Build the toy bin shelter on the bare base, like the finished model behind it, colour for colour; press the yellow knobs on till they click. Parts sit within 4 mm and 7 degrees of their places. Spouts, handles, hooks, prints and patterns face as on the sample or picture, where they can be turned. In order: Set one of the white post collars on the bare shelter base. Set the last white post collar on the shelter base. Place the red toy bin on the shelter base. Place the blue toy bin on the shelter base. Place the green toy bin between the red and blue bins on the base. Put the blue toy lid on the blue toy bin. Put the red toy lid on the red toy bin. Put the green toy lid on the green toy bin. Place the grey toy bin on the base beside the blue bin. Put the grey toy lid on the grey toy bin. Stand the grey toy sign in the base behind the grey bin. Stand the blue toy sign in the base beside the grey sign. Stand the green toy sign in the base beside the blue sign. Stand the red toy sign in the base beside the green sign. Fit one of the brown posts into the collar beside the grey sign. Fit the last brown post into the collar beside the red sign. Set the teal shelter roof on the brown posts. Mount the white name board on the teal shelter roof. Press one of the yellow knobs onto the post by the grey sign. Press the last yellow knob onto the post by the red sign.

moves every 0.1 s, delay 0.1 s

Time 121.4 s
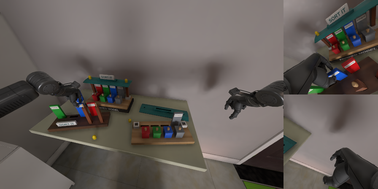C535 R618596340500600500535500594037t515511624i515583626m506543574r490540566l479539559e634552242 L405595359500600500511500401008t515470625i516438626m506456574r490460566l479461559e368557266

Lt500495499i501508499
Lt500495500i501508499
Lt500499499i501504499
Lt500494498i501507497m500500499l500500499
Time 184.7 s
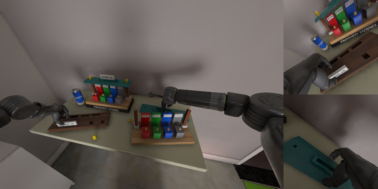C535 R538619371500600500527500596070t515505625i524590626m506590626r490540566l479539559e593553298 L388609341500600500510500400018t515476624i515430625m507457574r490460566l479460559e361556244

Rt500510500i500489500m500488500
Rt500509500i500489500m500488500
Rt500509500i500488500m500487500
Rt500510500i500488500m500489500
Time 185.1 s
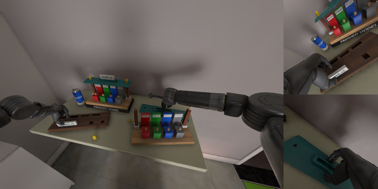C535 R539620371500600500527500596038t515520625i524574626m506573626r490540566l479539559e592553298 L388609341500600500510500400018t515476624i515430625m507457574r490460566l479460559e362556244

Rt500504500i500493500m500494500
Rt500502499i500498499m500498499
Rt501512496i499496498m500494497r500500499l500500499
Rt502522494i499491497m500490496r500500497l500500497
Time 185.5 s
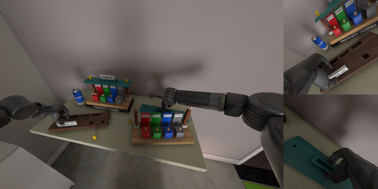C535 R539620371500600500527500596027t515523625i524565626m506567626r490540566l479539559e592553298 L388609341500600500510500400018t515476624i515430625m507457574r490460566l479460559e362556244

Rt503528491i498488496m499488495
Ri498487496r500500497l501501497
Rt503526491i498486496m499487495r500500497
Rt503526491l501501498
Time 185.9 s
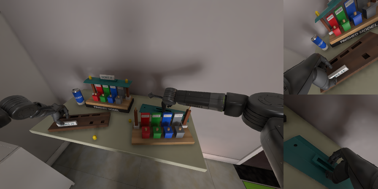C535 R538620371500600500527500596021t515528624i523564625m506564624r490540562l479540556e592553298 L388609341500600500510500400018t515476624i515430625m507457574r490460566l479460559e362556244

Rt502525492m500488496r500500497l500500498
R501498499t502523492i499488496m500490496l500500498
R501487498t502520494i499490497m500491497r500501497l500500498
R500473497t501517495i499492498m500493497l500501498
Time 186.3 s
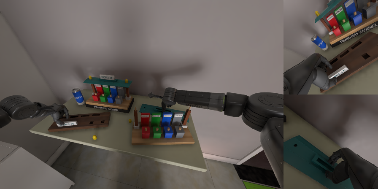C535 R539620371500600500527500596021t515527624i523564625m506563625r490540559l479540554e592553298 L388609341500600500510500400018t515476624i515430625m507457574r490460566l479460559e362556244

R499459495500499501500t501515496 L501498499
R498454492500498500500t501513497i499493498m500494498r500501499l500501499e505478494
R498451491500498500500t501512497l500501499e503475494
R497452491500498500500t501512497m499495498r499501499e502476494
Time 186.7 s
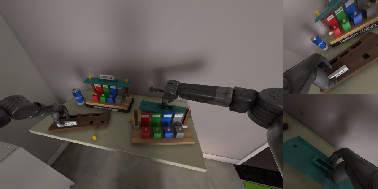C535 R538605369500600500525500597022t515527624i523564625m507564625r490541557l478541552e594544296 L388609341500600500510500400018t515476624i515430625m507457574r490460566l479460559e361556244

R498453491500498500500i500494498r499501499e502478493
R498454490500498500500e501478493
R498453490500498500500t501513497i499493498m500494498r500501499
R497454488500497500500
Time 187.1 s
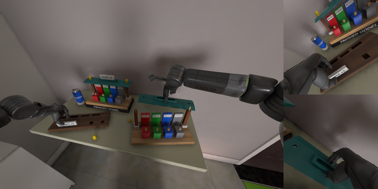C535 R536586365500600500523500597022t515527624i524564625m506564625r490542556l478542551e595535293 L388609341500600500510500400018t515476624i515430625m507457574r490460566l479460559e361556244

R496456483500496500500t501514496
R494462477500495500500m500494497
R490475468500493500500e507487490
R487488461500491500500e510490489
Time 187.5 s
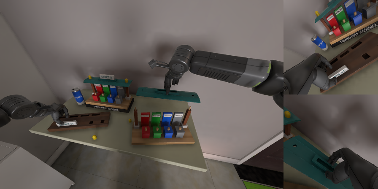C535 R534571359500600500518500598022t515527624i523564625m506564625r490543556l478542551e596530290 L388609341500600500510500400018t515476624i515430625m507457574r490460566l479460559e362556244

R486497456500490500500t501516495i499491497m500493497e511495490
R487501457499490500500t502517495m499492497e510496491
R489507466499491500500t502518495i499490497
R493511477500494501500t502520494m499491496
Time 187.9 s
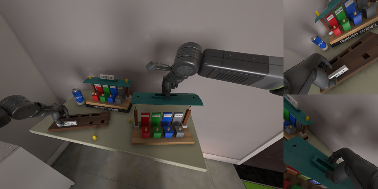C535 R528570342500600500503500600022t515527624i524564625m506564625r490543556l478542551e601527286 L388609341500600500510500400018t515476624i515430625m507457574r490460566l479460559e361556244

R497510488
hold
Ri498490497m500491497
hold
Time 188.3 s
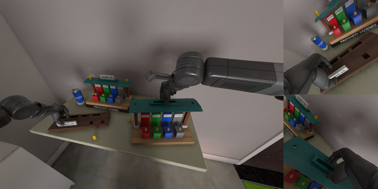C535 R526573338500600500499500600022t515527624i524564625m506564624r490543556l478542551e602529286 L388609341500600500510500400018t515476624i515430625m507457574r490460566l479460559e361556244

hold
R500503499500499501500
R500507500
R501506500500499501500t502519495i499490497
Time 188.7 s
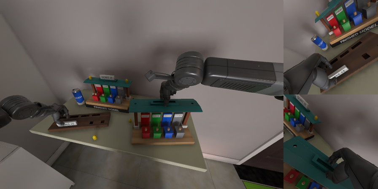C535 R526573338499600500499500600022t515527624i523564625m506564625r490543556l478542551e602529286 L388609341500600500510500400018t515476624i515430625m507457574r490460566l479460559e362556244

hold
hold
Rt502517495i499491497m500492497
Rt502516495m500493497
